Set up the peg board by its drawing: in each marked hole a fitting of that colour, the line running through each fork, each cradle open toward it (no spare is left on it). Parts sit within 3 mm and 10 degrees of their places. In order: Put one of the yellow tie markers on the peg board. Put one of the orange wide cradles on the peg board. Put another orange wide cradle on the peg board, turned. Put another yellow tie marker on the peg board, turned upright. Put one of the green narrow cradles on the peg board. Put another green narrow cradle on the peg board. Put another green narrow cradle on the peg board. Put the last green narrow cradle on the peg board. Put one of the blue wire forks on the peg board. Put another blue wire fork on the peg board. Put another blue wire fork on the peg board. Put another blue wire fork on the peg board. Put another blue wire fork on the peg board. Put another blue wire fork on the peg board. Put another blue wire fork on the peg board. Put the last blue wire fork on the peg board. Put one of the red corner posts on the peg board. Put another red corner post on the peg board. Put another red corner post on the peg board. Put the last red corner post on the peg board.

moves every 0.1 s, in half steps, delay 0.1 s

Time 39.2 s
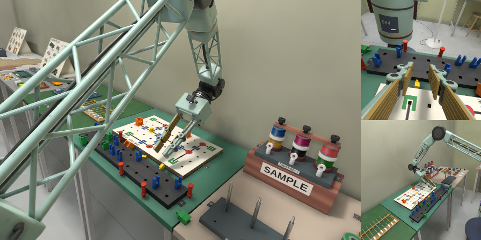C526 R494615424444557439426500568038e504483401

R501504498
hold
hold
R499508502500500500487
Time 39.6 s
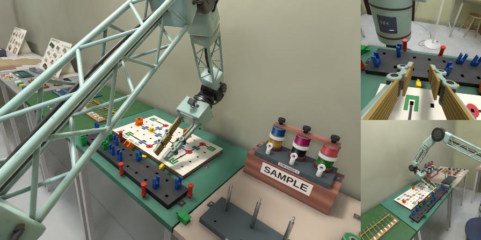C526 R494617423443556440427500568038e505484401

R501518503
R502530501
R500534500
R500534500
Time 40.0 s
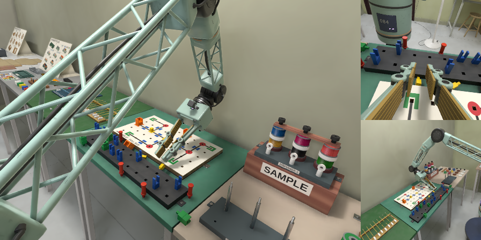C526 R494620423443556440427500568025e506486403

R500530500
R500524500
R500518500
R500510500
